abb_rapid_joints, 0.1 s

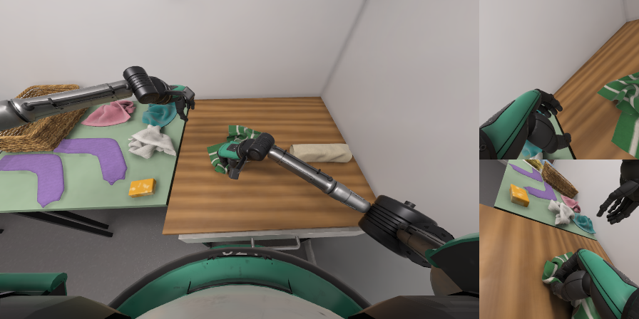R joints 34 25 -57 101 38 -55 1, 436 47 824, 5 6 -100, 57 82 8, 0, tips 16 36 125, 20 52 126, 4 51 126, -13 47 122, -27 49 110. L joints 86 56 -94 102 48 -47 53, 584 190 962, 14 -3 -99, -97 18 -14, 46, tips 15 -16 124, 21 -77 126, 4 -77 125, -12 -78 121, -27 -79 109. Torso joints 304. Base. Head 0 52. Camera 103 0 1349, 57 0 -82, 0 -100 0
T_ROB_R: MoveAbsJ [34.0,25.1,-57.1,100.7,37.8,-54.8,1.0], vmax, fine, tool0;
T_ROB_R: g_MoveTo 0.0;
T_ROB_R: Set_thumb [16.5,36.5,125.3];
T_ROB_R: Set_index [20.3,52.3,126.2];
T_ROB_R: Set_middle [3.5,50.5,126.3];
T_ROB_R: Set_ring [-12.7,47.1,121.6];
T_ROB_R: Set_little [-27.1,49.1,109.5];
T_ROB_L: MoveAbsJ [85.6,55.6,-93.9,101.9,48.1,-47.3,53.1], vmax, fine, tool0;
T_ROB_L: g_MoveTo 45.8;
T_ROB_L: Set_thumb [15.2,-16.2,124.3];
T_ROB_L: Set_index [20.8,-77.2,125.7];
T_ROB_L: Set_middle [4.2,-76.9,125.5];
T_ROB_L: Set_ring [-12.2,-77.8,121.5];
T_ROB_L: Set_little [-27.3,-79.4,109.2];
Set_torso [304.3];
Set_base [0.0,0.0,0.0];
Set_head [0.0,51.5];

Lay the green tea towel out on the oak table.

T_ROB_R: MoveAbsJ [34.3,25.0,-57.2,100.5,38.6,-55.1,0.5], vmax, fine, tool0;
T_ROB_R: Set_thumb [16.8,58.1,116.8];
T_ROB_R: Set_index [19.6,39.1,121.1];
T_ROB_R: Set_middle [4.4,43.6,122.7];
T_ROB_R: Set_ring [-12.6,46.7,121.4];
T_ROB_L: MoveAbsJ [85.6,55.5,-93.9,101.8,48.1,-47.2,53.1], vmax, fine, tool0;
T_ROB_L: g_MoveTo 46.0;
T_ROB_L: Set_thumb [15.4,-16.7,124.4];
T_ROB_L: Set_index [20.7,-76.6,125.8];
T_ROB_L: Set_middle [4.2,-77.0,125.5];
T_ROB_L: Set_ring [-12.3,-78.5,121.3];
T_ROB_L: Set_little [-27.3,-79.9,108.9];
